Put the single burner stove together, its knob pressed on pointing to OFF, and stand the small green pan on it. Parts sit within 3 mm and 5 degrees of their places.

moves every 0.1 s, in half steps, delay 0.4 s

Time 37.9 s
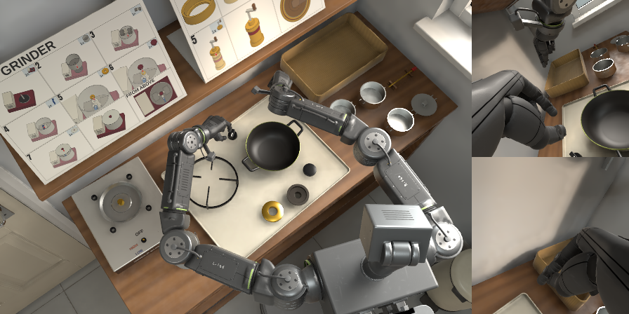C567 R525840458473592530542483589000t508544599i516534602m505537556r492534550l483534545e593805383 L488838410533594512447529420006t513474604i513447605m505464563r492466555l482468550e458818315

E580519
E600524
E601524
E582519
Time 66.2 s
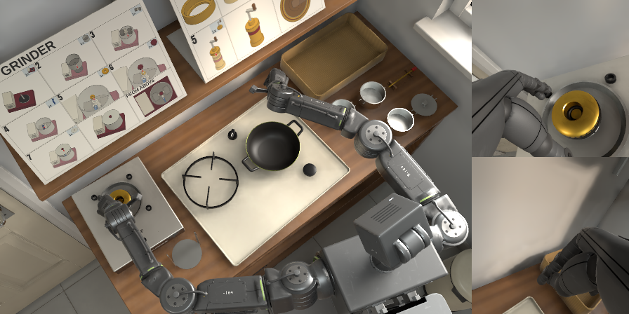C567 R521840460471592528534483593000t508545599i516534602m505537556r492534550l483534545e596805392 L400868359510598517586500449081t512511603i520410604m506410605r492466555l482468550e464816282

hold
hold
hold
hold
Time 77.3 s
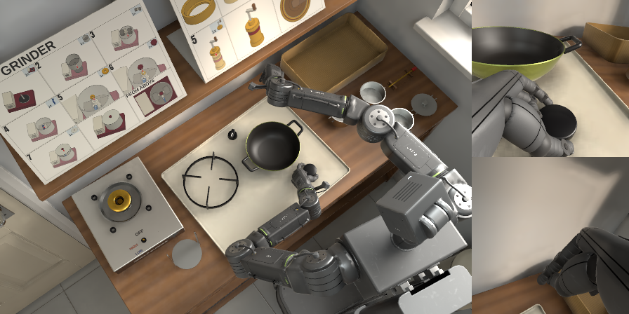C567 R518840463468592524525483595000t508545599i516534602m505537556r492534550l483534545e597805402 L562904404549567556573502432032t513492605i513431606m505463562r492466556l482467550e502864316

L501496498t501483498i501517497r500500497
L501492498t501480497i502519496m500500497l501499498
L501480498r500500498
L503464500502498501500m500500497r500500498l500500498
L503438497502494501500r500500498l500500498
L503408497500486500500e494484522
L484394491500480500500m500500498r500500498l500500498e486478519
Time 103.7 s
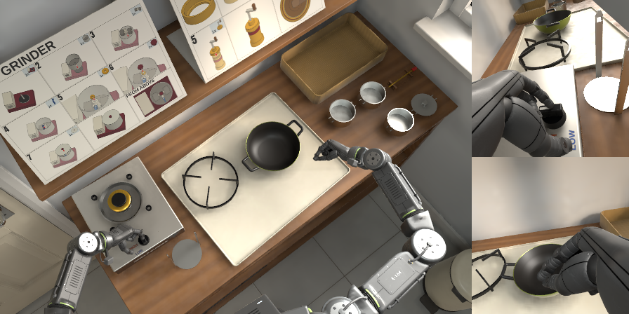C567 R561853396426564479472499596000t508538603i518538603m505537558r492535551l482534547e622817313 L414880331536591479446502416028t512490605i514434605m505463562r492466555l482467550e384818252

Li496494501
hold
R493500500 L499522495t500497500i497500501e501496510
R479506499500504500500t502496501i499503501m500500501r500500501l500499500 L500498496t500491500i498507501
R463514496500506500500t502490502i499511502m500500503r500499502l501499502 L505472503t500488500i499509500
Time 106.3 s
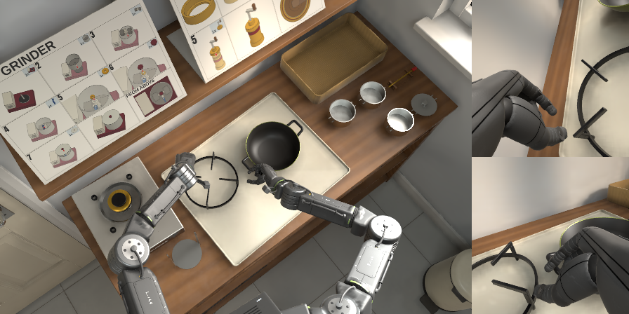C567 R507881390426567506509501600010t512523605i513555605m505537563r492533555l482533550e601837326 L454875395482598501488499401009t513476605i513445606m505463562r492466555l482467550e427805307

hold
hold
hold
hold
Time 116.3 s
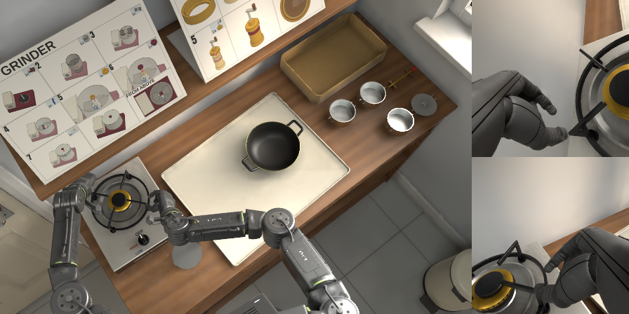C567 R425864363428567516521500598009t513524604i512555606m505536560r492534552l482533549e527835332 L376863373480598505479500402011t513477605i513445606m506463560r491467552l482468548e393808277

Ll501499501
L505496499
R505498499 L508496498l500499501
hold
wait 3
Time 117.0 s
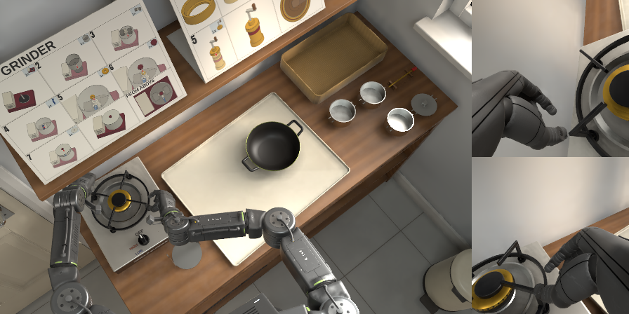C567 R425864363428567516521500598010t513524604i512555606m506537562r492534556l482533550e527835332 L376862373480598505479500402010t513476605i513445606m506463562r491466555l482467550e393808277

B502496500
B505486500
B509473501
B513461501
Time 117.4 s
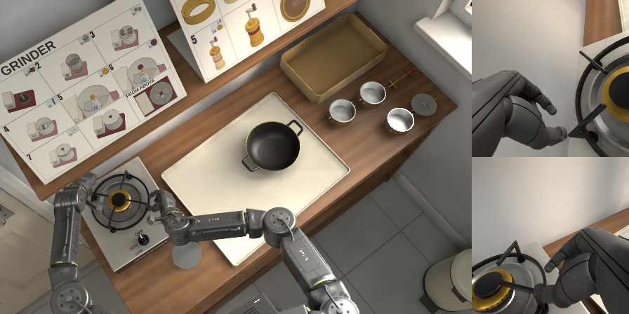C567 R425864363428567516521500598010t513524604i512555606m506537562r492534556l482533550e528835332 L377862373480598505479500402010t513476605i513445606m506463562r491466555l482467550e393808277

B517452500
B520446500
B521442501
B520442501
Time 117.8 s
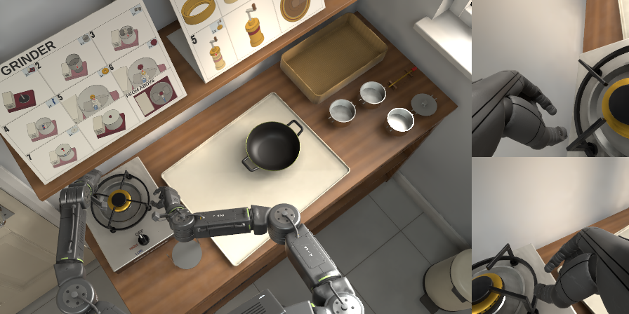C567 R431864367428568516521500598010t513524604i512555606m506537562r492534556l482533550e533835336 L382862377480598505480501402010t513476605i513445606m506463562r492466555l482467550e398808280

B519445501
B517451501
B515459501
B511469500
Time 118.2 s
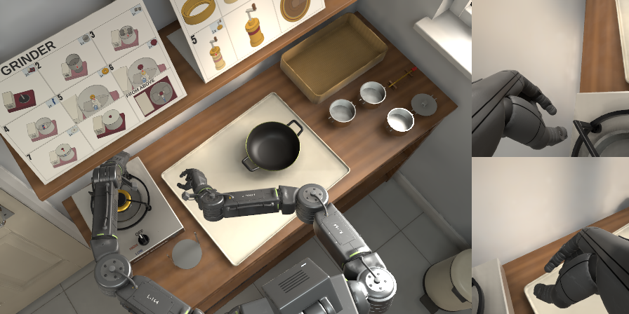C567 R452865383428567515521500598010t513524604i512555606m506537562r492534556l482533550e552835350 L404862393480598504480500402010t513476605i513445606m506463562r492466555l482467550e418808294

B507481500
hold
hold
hold
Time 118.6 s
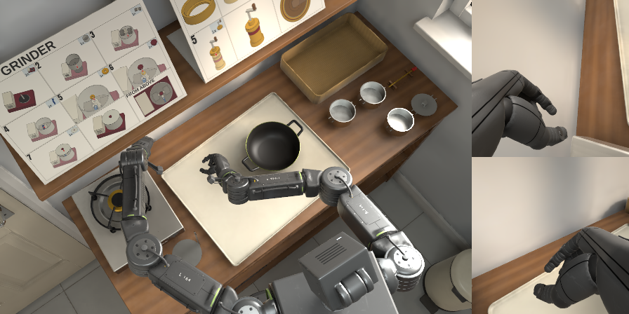C567 R470864395428567515521500598010t513524604i512555606m506537562r492534556l482533550e570835364 L421862405480598504480500402010t513476605i513445606m506463562r492466555l482467550e436808307

L501498498
hold
hold
hold
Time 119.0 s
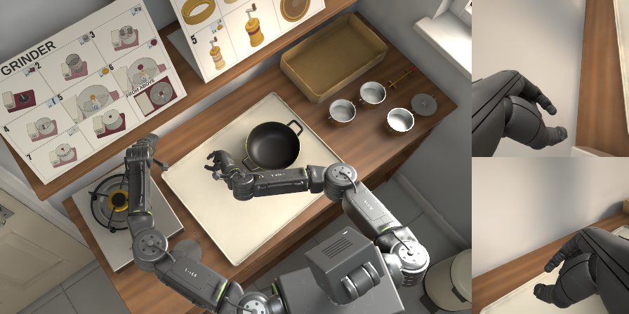C567 R472864396428567515520500598010t513524604i512555606m506537562r492534556l482533550e574835367 L423862407480598504480500402010t513476605i513445606m506463562r492466555l482467550e440808310

hold
hold
hold
hold
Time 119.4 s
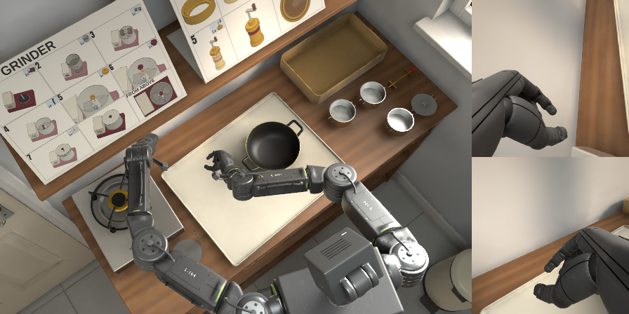C567 R472864397428567515521500598010t513524604i512555606m506537562r492534556l482533550e574835367 L424862407480598504480500402010t513476605i513445606m506463562r492466555l482467550e440808310

hold
hold
R520500503503494499500 L517500499501492494500
R540500508505486499500 L534502502503484488500
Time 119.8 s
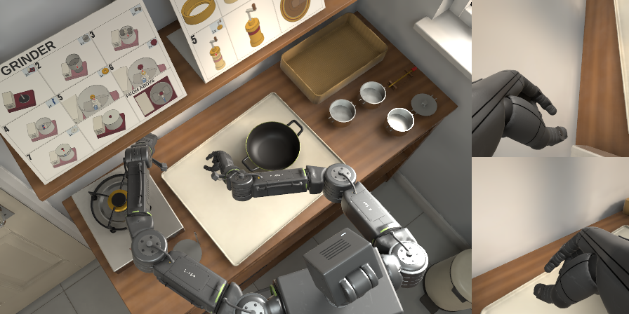C567 R471864397428568515521500598010t513524604i512555606m506537562r492534556l482533550e574835367 L423862407480598504480500402010t513476605i513445606m506463562r492466555l482467550e440808310

R565502516509478496500 L554506507503474480500
R584504523512470496500e602496536 L566508510503466476500
R594506527514466497500e615490535 L574510513502462473500
R598506527515464495500e619486528 L575510511505460473500
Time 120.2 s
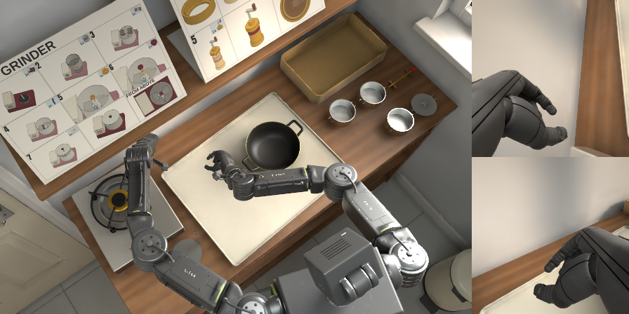C567 R473865397428568515519499598010t513524604i512555606m506537562r492534556l482533550e575835367 L424862407482598504482501402010t513476605i513445606m506463562r491466555l482467550e440808310

R598504527515464495500e619482521 L575510511504460470500
R599504525515464495500e617480513 L576510509504460470500
R598506527515464498500e611474507 L576510509504460470500
R598506527514464497500 L576512509504460470500
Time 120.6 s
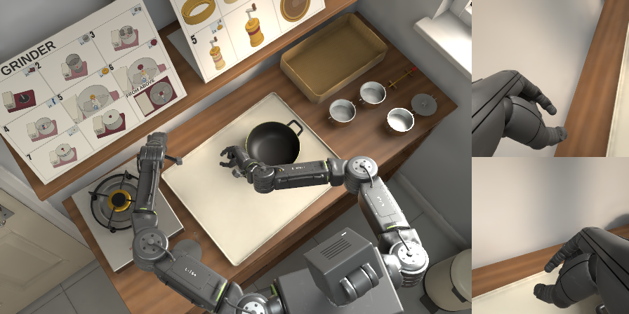C567 R486866401427568507502492600010t513524604i512555606m506537562r492534556l482533550e591835373 L435864409494600503502504400010t513476605i513445606m506463562r492466555l482467550e440807311

R598506527515464495500 L576512509504460470500
R598504527515464495500 L578512510504460470500
R598506527515464495500 L575512511506460471500
R598504527515462495500 L575512511506460471500e518508525
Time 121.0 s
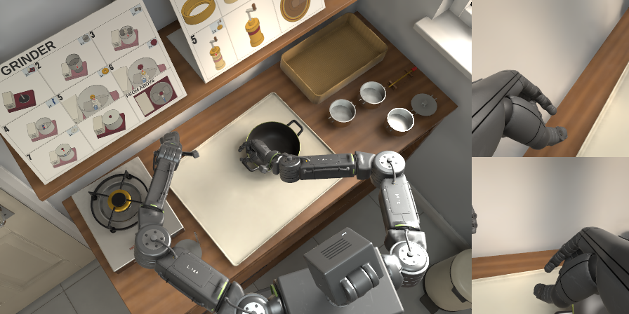C567 R502867405429570499481483597010t513524604i512555606m506537562r492534556l482533550e610831375 L448866411510599507525504403010t513476605i513445606m506463562r492466555l482467550e441805313

R597504526515464495500 L576512509504460470500e519508526
R597504526515464495500 L576514509504460470500e521512527
R597506526514464497500 L576514509504460470500e523520531
R597504529514464497500 L576514509504460470500e524520529
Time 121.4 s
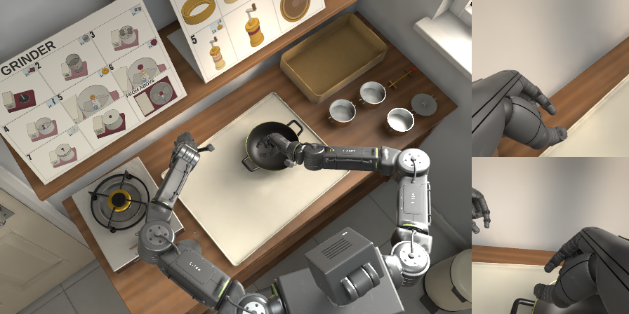C567 R519868410432573490461476589010t513524604i512555606m506537562r492534556l482533550e627825374 L461869414525596514547500412010t513476605i513445606m506463562r491466555l482467550e443806315

R597504526515464495500 L576514509504460470500
R597504526515464495500 L576514509504460470500
R595506525516462493500 L575514508506460471500
R591508523515462495500e507500497 L572516509504460470500
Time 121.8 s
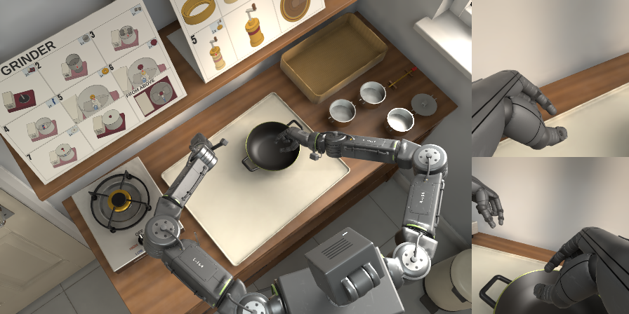C567 R535869415437575483443469576010t513524604i512555606m506537562r492534556l482533550e636815373 L474871416537590523566492425010t513476605i513445606m506463562r492466555l482467550e446807320

R577516516515464495500e502518501 L565524512504460470500
R559526510513466494500 L561530516504460470500
R533536504513468494500 L549538516505464473500
R511542497512472496500 L537542516505468477500
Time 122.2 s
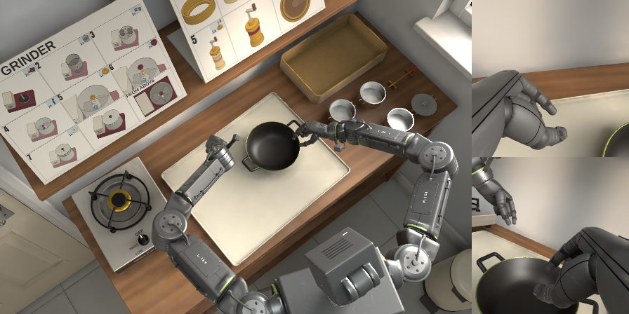C567 R551870419443579477428465559010t513524604i512555606m506537562r492534556l482533550e639808372 L487873418545582535579481442010t513476605i513445606m506463562r492466555l482467550e451811324

R495540492509478496500 L523536512504474482500e529528518
R491530492507486497500 L514526508503482488500e524520515
R492518490504492498500 L507514504502490492500
hold
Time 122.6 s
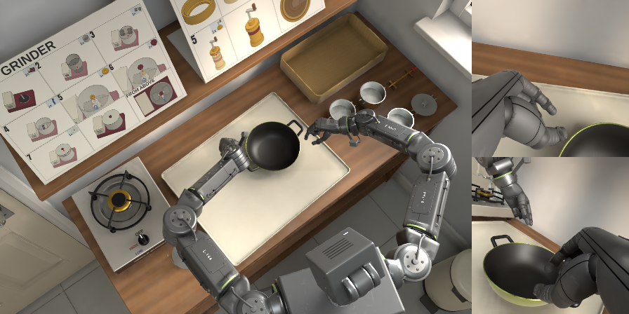C567 R561875421450582473417463541010t513524604i512555606m506537562r492534556l482533550e638811372 L497878422549573547586469460010t513476605i513445606m506463562r492466555l482467550e456818329

hold
hold
hold
hold
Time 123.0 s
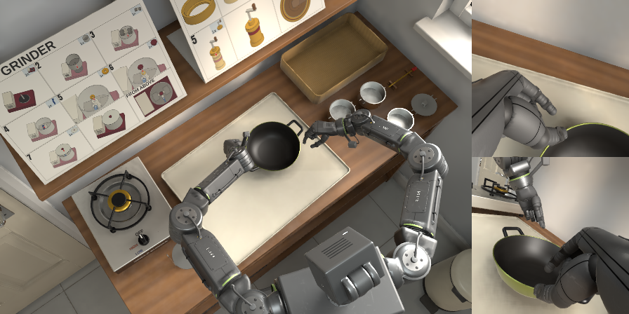C567 R560880421454584472413463532010t513524604i512555606m506537562r492534556l482533550e634814374 L500883424549569553587463468010t513476605i513445606m506463562r491466555l482467550e460822332

hold
R497498498 L498498496
L495498497
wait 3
R487518490 L511518509
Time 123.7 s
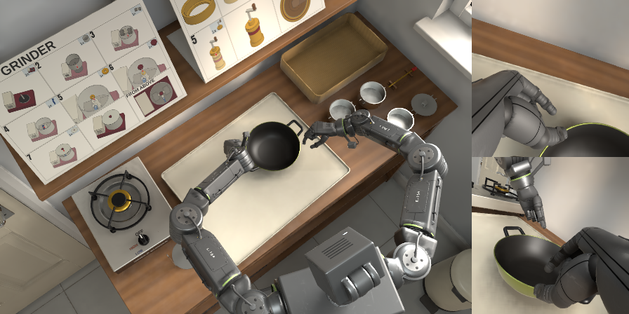C567 R560881420454584472413463532010t513524604i512555606m506537562r492534556l482533550e634815374 L500883424549569554587463468010t513476605i513445606m506463562r492466555l482467550e460822332

R474538484500498500500 L521534520
R468552480 L528546527
R469554481 L527544528499498502500
R474546482 L525538525
R478538482502500501500 L522530521
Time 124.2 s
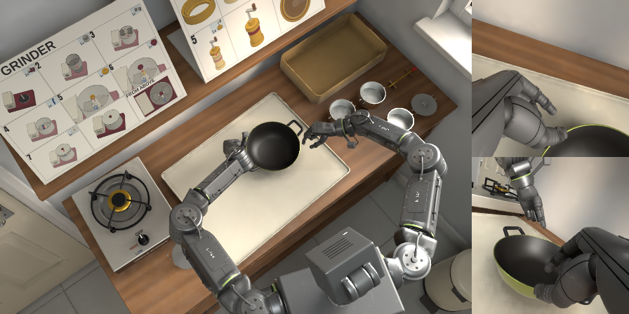C567 R559881420454584472413463532010t513524604i512555606m506537562r492534556l482533550e633815374 L499883424549569554587463468010t513476605i513445606m506463562r492466555l482467550e461823332

R485522486 L514518511500500500500
hold
hold
R499500497500500500500
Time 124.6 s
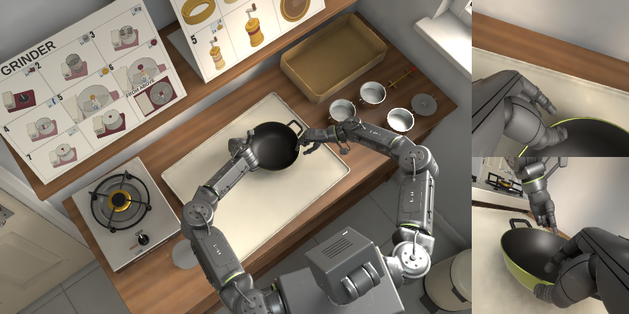C567 R554890418454584471412463531010t513524604i512555606m506537562r492534556l482533550e629821375 L504891430549569553587463469010t513476605i513445606m506463562r491466555l482467550e469828336

L499498497
hold
R499498497
Rt500504500i501494500 Lt500493500i500505500
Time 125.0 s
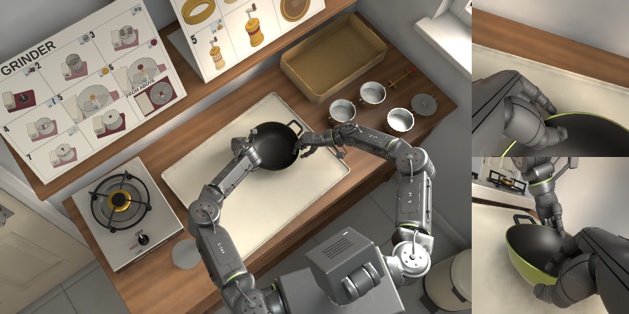C567 R552893416454584472413462531010t513524604i512555606m506537562r492534556l482533550e628823374 L506894431549569553587463469010t513476605i513445606m506463562r492466555l482467550e472830337

hold
Rt500504500i501493500 Lt500493500i500506500
Rt500504500i501494500 Lt500494500i501506500
Rt500504500i501494499 Lt500494500i501506500
Rt500504500i500498499 Lt500497499i501506499
Rt500504500i500499499 Lt500495498
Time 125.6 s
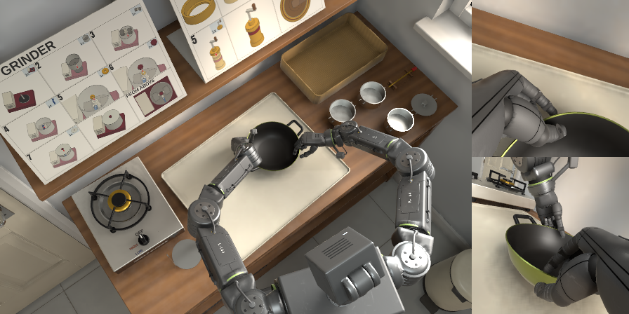C567 R552893416454584471413462531005t513526604i513551606m506537562r492534556l482533550e628823374 L506894431549569553587463469003t513472605i513448606m506463562r491466555l482467550e472830337

Rt500504500 Lt501486494i502511495m500500499r500500499l501500498
Rt500504500 Lt503476489i504519490m500500497r500500497
Lt504472486i505523486l501500498
R499496497t500505498i501491497m500500499r500500499l500500499 L499496497t503474487i505523487m500500497l500500498
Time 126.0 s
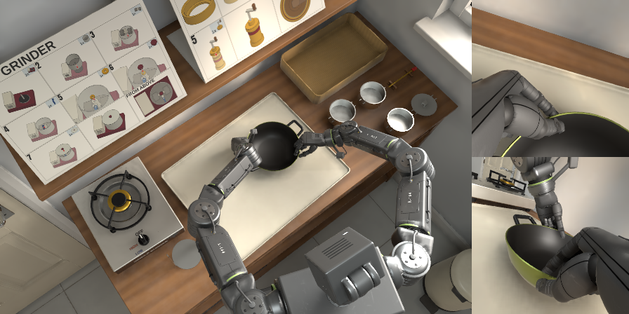C567 R552893416454584471413462531000t513531604i514547606m506537562r492534556l482533550e628823374 L506894431549569553587463469000t513468606i514455606m506463562r492466555l482467550e472830337

R499492497t501514494i503482493m500500497r500500498l500500498 L499492497t503474487m500500497r500500498l500500498
R499482497t503522488i505474487r500500497l501500498 L499480497r500500498
R502466497t503523488i505475487m500500497l501500498 L499464497m500500497r500500498l501500498e495478504
R502448497t503523488i505475487m500500497r500500498l501501498 L498448496e489468503
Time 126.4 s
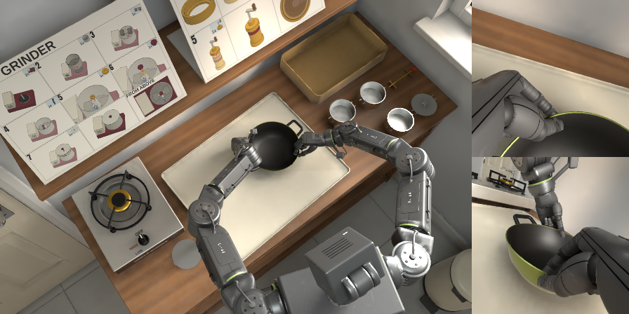C567 R552893416454584471413462531000t513535604i513549606m506537562r492534556l482533550e628823374 L506894431548569553587463469000t513466604i514456605m506463560r492467553l482467548e472830337

R500432496r500500498 L498434496m500500498r500500498l500499498e486460501
R500430496m500500497r500500498l500500498 L498432496
R500440496r500500498l500500498 L498440496m500499498r500499498l500500498
R499460497 L498458496
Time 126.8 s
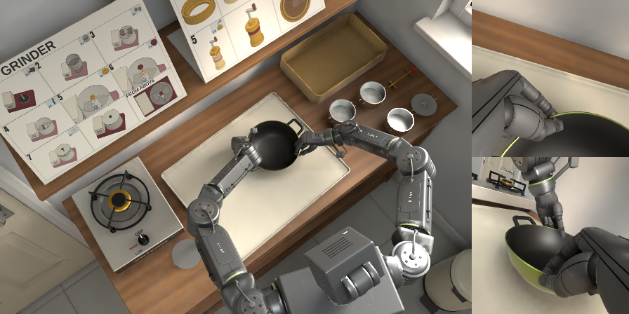C567 R552891416454584471413462531000t513537603i514546605m506537559r492534553l482533548e629822374 L506892432549569553587463469000t513466604i514456605m506463556r492467551l482467546e471828337

R501478498m500500498r500500498l500500498 Ll500499499
hold
hold
R500496496m500501498r500501499l500501499 Lr500499499
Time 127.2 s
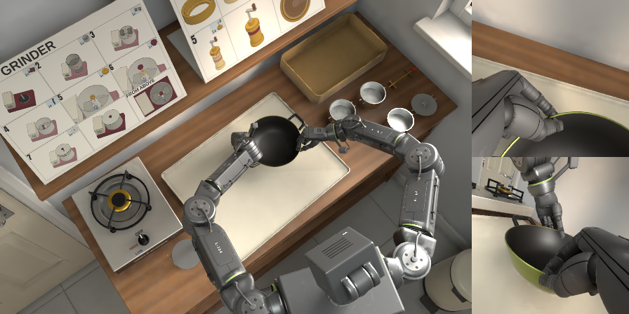C567 R552881416454584472413462531000t513537604i514546605m506537556r492534551l482533546e632815374 L506881431549569553587463469000t513466604i514457605m506463554r492467549l482466544e469822338

hold
B500501500
B498507500
Rt504523488r499501499l500501499 B494518500
B490530499
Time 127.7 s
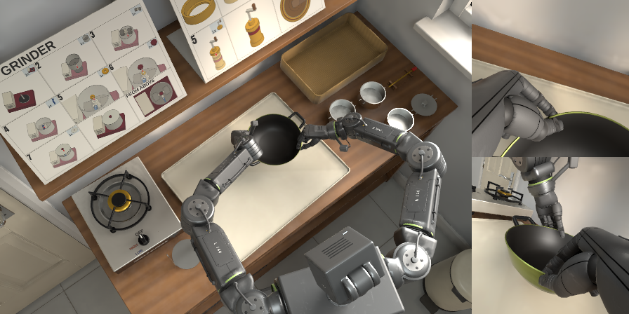C567 R552879416454584471413462531000t513537604i514546605m506537554r492534549l482534544e633813374 L506879431549569553587463469000t513466604i514457605m506462553r492466548l482465543e468821337

B486541499
B483550499
B482557499
B481559499
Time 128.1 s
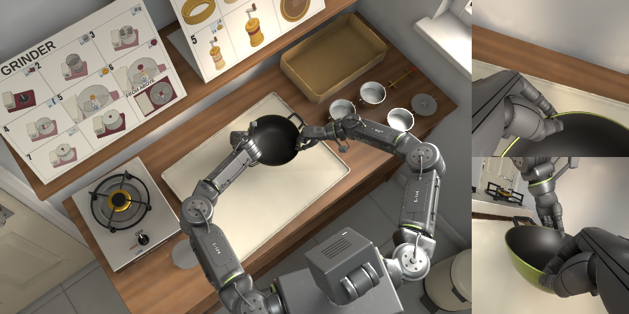C567 R550879415453584471413462531000t513537604i514546605m506538552r492535548l482535543e630813372 L504879430548570553588463469000t513466604i514457605m506462553r492465547l482465543e465821335

B481559499
B482556500
B484550500
B486541499
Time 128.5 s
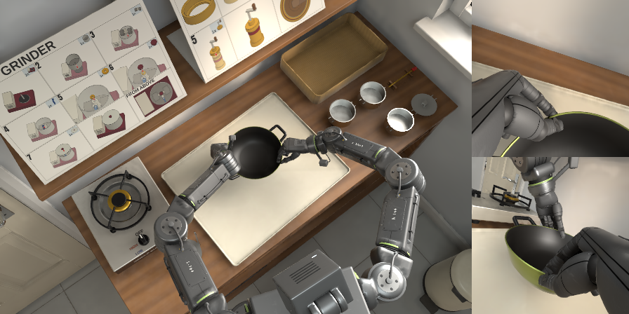C567 R532878401454584472413462531000t513537604i514546605m506538552r491535547l482535542e612813359 L486879417549569553587463469000t513466604i514457605m506462553r492465547l482465543e447821323

B490530499
B494518500
hold
hold
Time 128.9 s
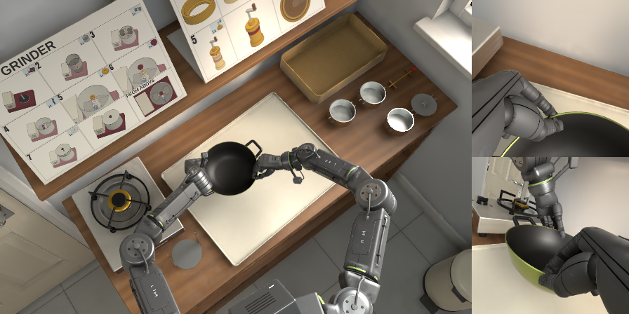C567 R510878387454584472413462531000t513537604i514546605m506538552r491535547l482535542e591813345 L464879402549569553587462469000t513466604i514457605m506462553r492465547l482465543e427821309

hold
hold
hold
hold
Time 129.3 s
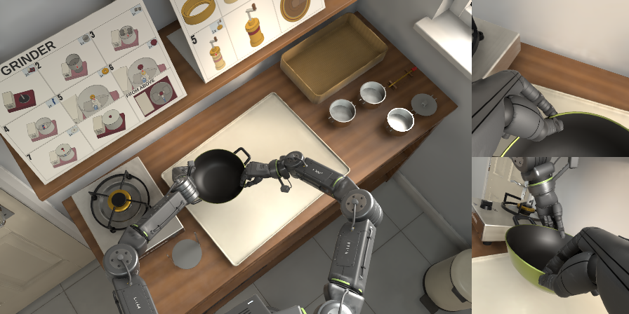C567 R502878382454584472413463531000t513537604i514546605m506538552r491535547l482535542e584813339 L457879397549569553587462468000t513466604i514457605m506462553r492465547l482465543e419821304

hold
hold
hold
L499496497
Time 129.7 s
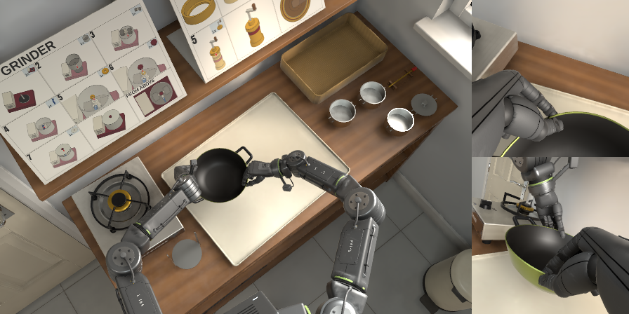C567 R504879382453584472413462531000t513537604i514546605m506538552r491535547l482535542e584813340 L458879398549569553587463469000t513466604i514457605m506462553r492465547l482465543e419821304

hold
hold
hold
R494472494 L493472496t505473487i505522488r499499500
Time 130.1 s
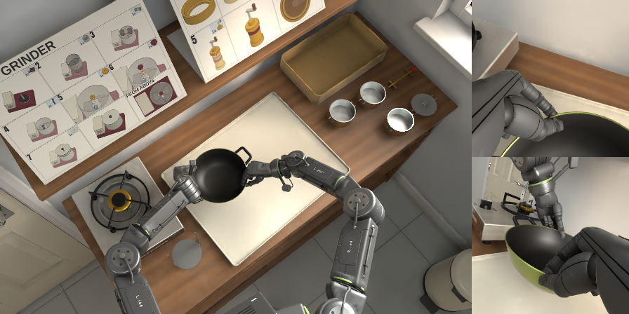C567 R503879382454584472413462531000t513537604i514546605m506538552r491535547l482535542e584813340 L458879398549569553587463469000t513466604i514457605m506462553r492465547l482465543e419821304

R482448491500502500500 L483448494500502500500
R449436481 L450436486
R414440469500504500500 L414440476500504500500e440468464
R386450461500504500500 L387450471e427470447
